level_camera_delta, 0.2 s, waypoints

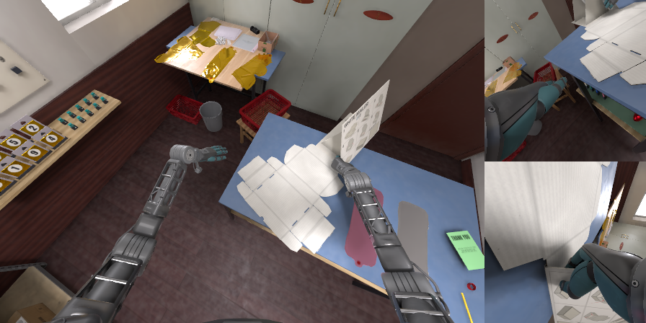R 538 769 362, 74 50 44, -64 33 69, 0, tips 15 42 122, 20 54 124, 4 58 124, -12 60 122. L -157 761 356, -2 100 -9, -67 -8 -74, 30, tips 55 -104 74, 27 -144 97, 5 -154 102, -18 -145 97. Base. Head 0 64. Camera 1586, 0 90 44, 100 0 0

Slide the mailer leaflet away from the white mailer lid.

R499501499500501500500t503514495i500490496m499496499r500498499 L500501500500500499501t500500500i500499499m499500500r500500500 B500500500
